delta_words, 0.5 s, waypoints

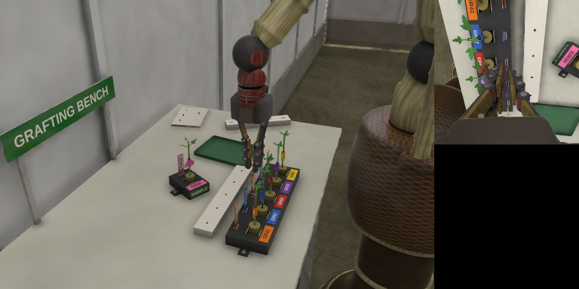R 83 538 897, 4 100 -2, -93 5 37, 10. Base. Camera 669, -1 48 88, 100 1 0

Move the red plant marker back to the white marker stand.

R down 35 near 1 tipaway 0 B500500500
